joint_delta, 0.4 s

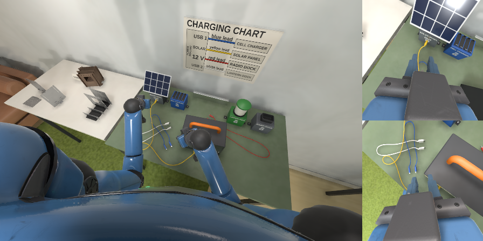R joints -41 -1 131 0 -98 0, 395 55 203, 40 35 -85, 66 -75 1, 28. L joints 12 5 116 2 -75 -4, 591 314 197, 71 12 -70, 14 -99 -2, 28. Torso joints 770. Base. Camera 99 10 829, 53 9 -84, 17 -99 0

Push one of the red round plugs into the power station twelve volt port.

R545537500530455454500 L500501498500500500500 B500500500
